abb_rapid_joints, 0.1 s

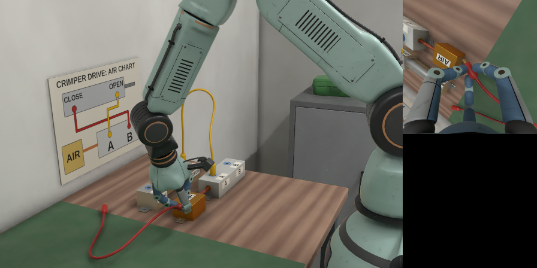R joints -14 37 111 -41 41 -36, 443 8 69, 1 -41 -91, 10 91 -41, 14, tips 0 -13 144, 14 6 145, -14 6 145. Torso joints 307. Base. Camera -81 837 557, 47 -83 -31, -88 -48 -2
MoveAbsJ [-13.8,36.5,111.0,-40.7,40.5,-36.4], vmax, fine, tool0;
g_MoveTo 13.6;
Set_thumb [0.0,-13.3,144.0];
Set_index [14.2,5.9,145.0];
Set_middle [-14.5,5.9,144.8];
Set_torso [306.8];
Set_base [0.0,0.0,0.0];

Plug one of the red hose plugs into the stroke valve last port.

MoveAbsJ [-7.4,29.3,121.5,-37.9,31.3,-42.2], vmax, fine, tool0;
g_MoveTo 0.0;
Set_thumb [0.0,-12.2,143.6];
Set_index [5.3,4.7,141.1];
Set_middle [-5.6,3.9,141.3];
